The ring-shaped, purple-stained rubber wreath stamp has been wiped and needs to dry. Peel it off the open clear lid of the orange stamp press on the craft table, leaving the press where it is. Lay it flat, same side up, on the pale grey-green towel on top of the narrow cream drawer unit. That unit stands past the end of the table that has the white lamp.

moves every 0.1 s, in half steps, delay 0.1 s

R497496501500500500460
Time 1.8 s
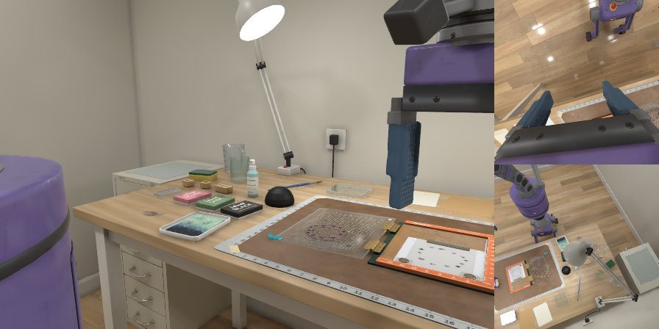C512 R545526317500600500431500572094e508417318

R497500515500500500460
R499506542500498500460
R500512569498496499460
R502518589499496497463
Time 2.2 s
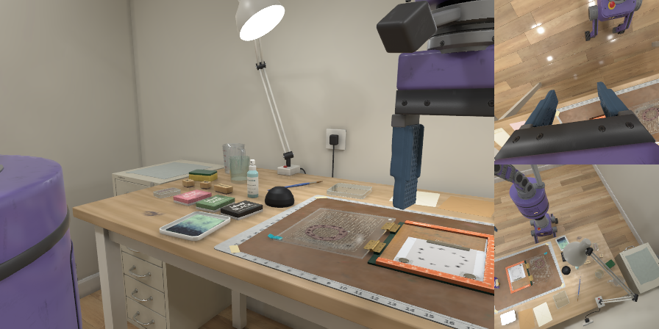C512 R546528323500600500430500571071e509417321

R501520598501496498500
R502520601500496500500
R502520601500496500500
R503520602501496498500
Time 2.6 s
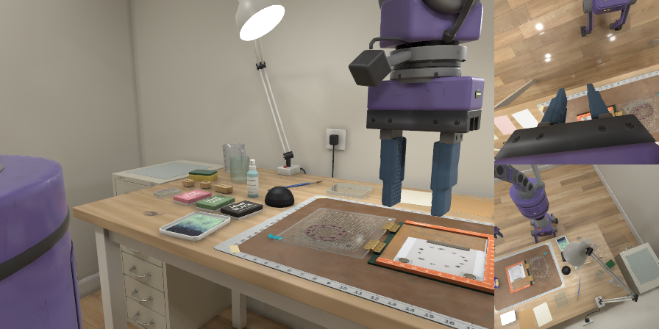C512 R547533344500600498428501569038e511421338

R502520601502496497500
R503522599501494498500
R501524598
R503524599501496498500
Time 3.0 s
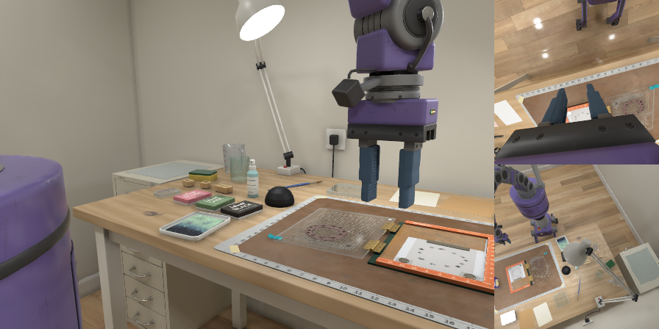C512 R547538366500600498425501567038e512427355

R504522600502496497500
R501526598501496498500
R502528601501496498500
R503526599501494498500
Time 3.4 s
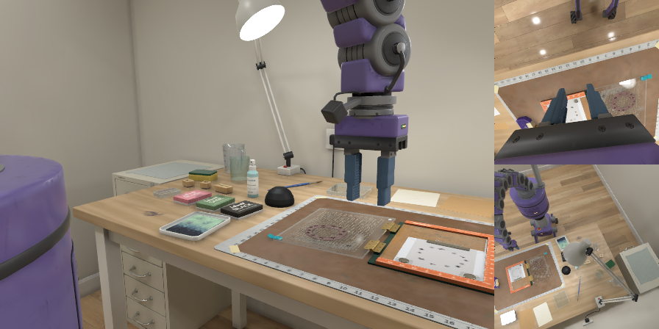C512 R549544387501600498424502565038e512435371

R501530598
R504530598502496497500
R500536595501494498500
R502538592
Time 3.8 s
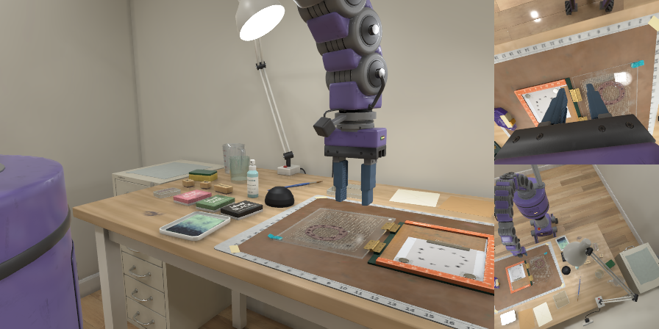C512 R549550406502600497422503562038e512445385

R505542591504496498500
R504548586504496498500
R502550568501496498500
R503546547501496498500
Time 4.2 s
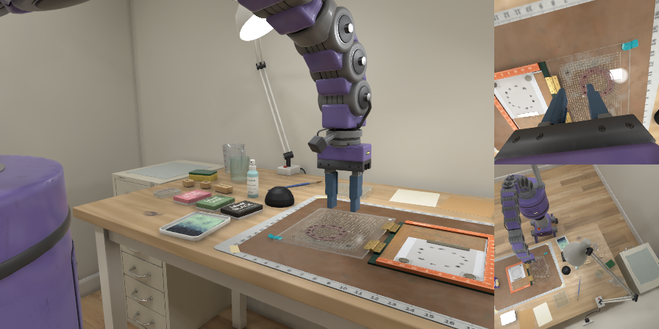C512 R550559426502600498420503559038e514460396

R502532523502496497500
R501518506502496497500
R503504499
hold
